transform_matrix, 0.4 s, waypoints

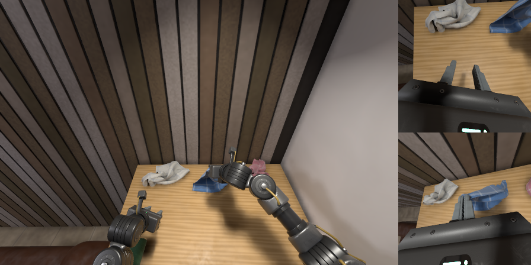R 649 -66 1007, 70 31 -65, 20 -95 -23, 2. L 490 178 935, 65 -13 -75, -30 -95 -10, 39. Base. Head 0 38. Camera 136 0 1611, 79 0 -62, 0 -100 0
right matrix: 0.685 0.200 0.700 0.649 -0.034 -0.952 0.305 -0.066 0.728 -0.233 -0.645 1.007; gripper: 0.002
left matrix: 0.693 -0.304 0.654 0.490 -0.296 -0.947 -0.127 0.178 0.658 -0.105 -0.746 0.935; gripper: 0.039
base: 0.000 0.000 0.000
head: 0.000 0.664

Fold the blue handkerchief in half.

right matrix: 0.644 0.240 0.726 0.647 -0.012 -0.946 0.324 -0.056 0.765 -0.217 -0.606 1.049; gripper: 0.000
left matrix: 0.693 -0.304 0.654 0.490 -0.295 -0.947 -0.128 0.178 0.658 -0.105 -0.746 0.935
